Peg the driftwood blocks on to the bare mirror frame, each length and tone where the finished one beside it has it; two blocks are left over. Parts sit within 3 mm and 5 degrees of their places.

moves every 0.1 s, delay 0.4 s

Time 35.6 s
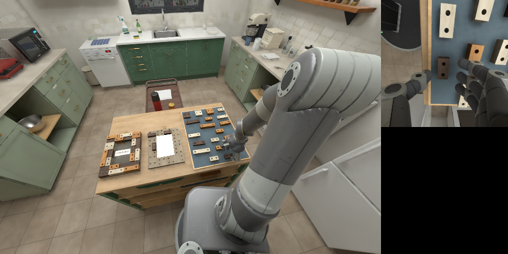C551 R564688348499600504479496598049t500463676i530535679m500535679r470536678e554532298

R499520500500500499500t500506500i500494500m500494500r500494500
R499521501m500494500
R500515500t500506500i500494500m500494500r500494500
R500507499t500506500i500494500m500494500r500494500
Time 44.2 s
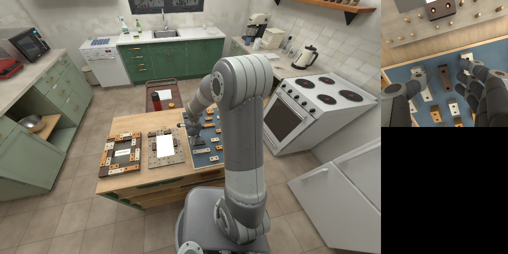C551 R506684372500600501504499600050t500462676i530536678m500536678r470536678e526539312

hold
R500500500500500500500
hold
R500502500t500505500i500495500m500495500r500495500
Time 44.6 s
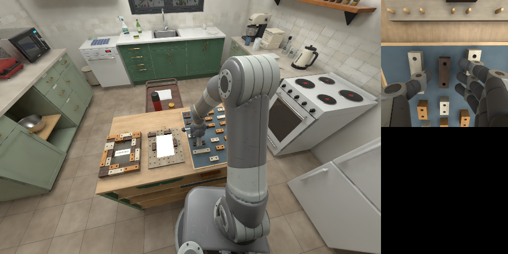C551 R511688372500600500484500599050t500462676i530536678m500536678r470536678e529541315

R500510500t500506500i500494500m500494500
R500519500r500494500
R500520500t500506500i500494500m500494500r500495500
R500514501501499501500t500506500i500494500m500494500r500495500
R500507500t500506500i500494500m500494500r500495500
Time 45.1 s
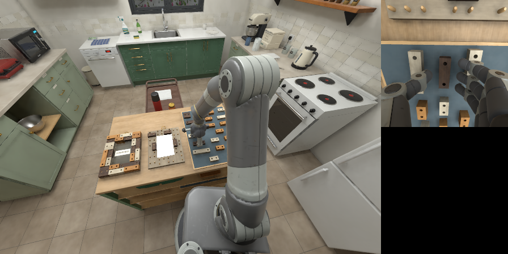C551 R511689373500600500484500599046t500464676i530534678m500534678r470534678e529542316

Rt500506500i500494500m500494500r500495500
Rt500506500i500494500m500494500r500495500
Rt500506500i500494500m500494500r500495500
Rt500501500i500499500m500499500r500494500
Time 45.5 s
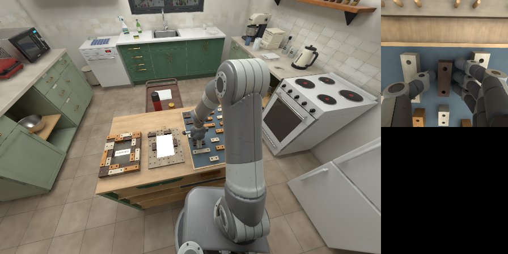C551 R511696373500600501483499599032t500471676i530527678m500527678r470528678e529545320

Rt500504498i500498499m500498499r500499499
Rt500507497i500497498m500497498r500498498
Rt500510496i500495498m500495498r500497498
R500499500
